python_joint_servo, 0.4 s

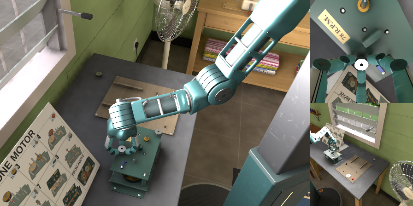R joints -86 22 65 -39 -96 -78, 173 417 99, -1 0 -100, -96 29 0, 27, tips 0 -23 152, 19 11 152, -18 10 151. Torso joints 839. Base. Camera -383 618 892, 63 -34 -70, -40 -91 9
arm.servo_j([-1.508, 0.386, 1.138, -0.674, -1.671, -1.357])
arm.gripper.move(0.027)
arm.move_thumb(0.000, -0.023, 0.152)
arm.move_index(0.019, 0.011, 0.152)
arm.move_middle(-0.018, 0.010, 0.151)
torso.move(0.839)
base.move(0.000, 0.000, 0.000)

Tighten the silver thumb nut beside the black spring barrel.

arm.servo_j([-1.509, 0.268, 1.310, -0.682, -1.408, -1.746])
arm.gripper.move(0.021)
arm.move_thumb(0.000, -0.019, 0.152)
arm.move_index(0.016, 0.009, 0.152)
arm.move_middle(-0.016, 0.010, 0.152)
